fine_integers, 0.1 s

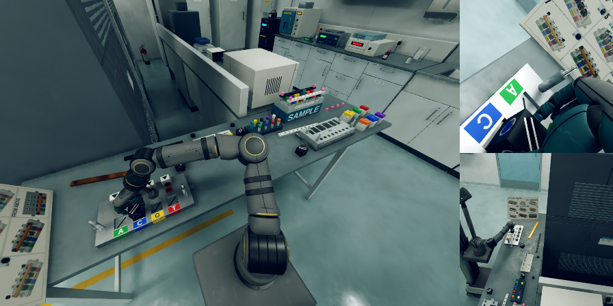R 368 316 63, 1 1 -100, -2 100 1, 23, tips 12 14 104, 12 61 105, 6 38 53. Base. Camera 12 123 584, 62 -31 -72, -45 -89 0
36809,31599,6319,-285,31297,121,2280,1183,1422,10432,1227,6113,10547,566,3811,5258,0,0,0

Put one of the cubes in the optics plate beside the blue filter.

36738,31582,5866,-283,31374,175,767,1274,3124,10065,1461,4354,10124,568,3821,5261,-4,-24,0
